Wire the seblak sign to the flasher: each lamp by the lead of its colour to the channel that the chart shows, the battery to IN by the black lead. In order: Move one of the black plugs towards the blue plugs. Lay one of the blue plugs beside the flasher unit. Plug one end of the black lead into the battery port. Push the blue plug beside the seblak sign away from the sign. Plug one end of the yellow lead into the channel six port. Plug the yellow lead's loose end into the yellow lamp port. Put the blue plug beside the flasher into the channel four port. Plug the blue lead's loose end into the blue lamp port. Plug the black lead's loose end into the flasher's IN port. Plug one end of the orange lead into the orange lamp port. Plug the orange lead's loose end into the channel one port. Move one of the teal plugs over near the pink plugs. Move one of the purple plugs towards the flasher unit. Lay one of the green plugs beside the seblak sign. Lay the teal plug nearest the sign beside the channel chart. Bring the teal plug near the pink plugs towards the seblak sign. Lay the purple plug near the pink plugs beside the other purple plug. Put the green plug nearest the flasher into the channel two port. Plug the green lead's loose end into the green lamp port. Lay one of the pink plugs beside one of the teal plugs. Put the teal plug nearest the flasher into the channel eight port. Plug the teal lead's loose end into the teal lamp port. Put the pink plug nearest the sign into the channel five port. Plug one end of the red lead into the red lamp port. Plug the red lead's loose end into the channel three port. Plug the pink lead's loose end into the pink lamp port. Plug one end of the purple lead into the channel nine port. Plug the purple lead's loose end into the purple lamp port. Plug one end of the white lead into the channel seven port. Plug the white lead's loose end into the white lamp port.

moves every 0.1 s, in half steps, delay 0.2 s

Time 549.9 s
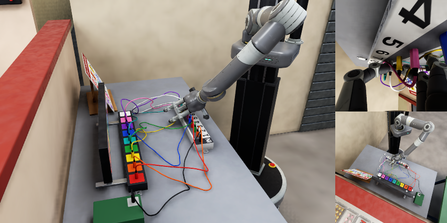C529 R517672566457566561420503440004t500485659i530594676m500512661r470594676e603547504

R500512500
R500510500
R500508500
hold
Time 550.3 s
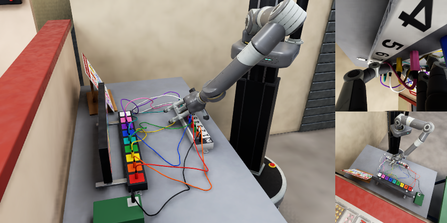C529 R517673566457567561420503440004t500485659i530594676m500512661r470594676e603548504

hold
R500500500
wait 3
Rt500519486i500502499m500470478r500502499
Rt500510492i500512494m500482487r500512494
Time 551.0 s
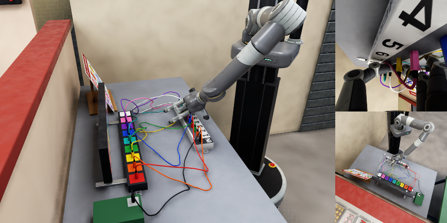C529 R517673566457567560420503440004t500485659i530594676m500512661r470594676e603547504

Rt500497497i500517491m500501496r500523486
Rt500490499i500522486m500511499r500522486
R500500500t500489499i500516489m500513499r500516489
Rt500488501i500514489m500514502r500510492
Rt500491500m500505501r500507494
